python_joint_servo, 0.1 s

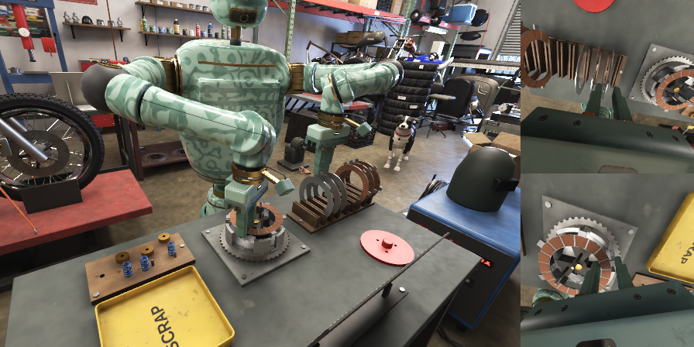R joints 100 26 -103 86 -115 94 -11, 524 -122 951, -1 0 -100, 67 -74 0, 27. L joints 108 34 -99 109 -113 101 54, 443 121 1024, -1 -1 -100, 21 -98 1, 20. Torso joints 331. Base. Camera 951 -299 1304, -81 39 -43, 40 91 6
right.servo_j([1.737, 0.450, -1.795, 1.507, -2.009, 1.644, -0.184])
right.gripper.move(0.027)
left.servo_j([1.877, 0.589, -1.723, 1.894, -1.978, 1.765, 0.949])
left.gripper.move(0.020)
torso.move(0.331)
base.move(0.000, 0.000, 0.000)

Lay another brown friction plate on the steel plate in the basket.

right.servo_j([1.735, 0.449, -1.794, 1.504, -2.008, 1.643, -0.186])
right.gripper.move(0.000)
left.servo_j([1.869, 0.587, -1.728, 1.897, -1.986, 1.760, 0.957])
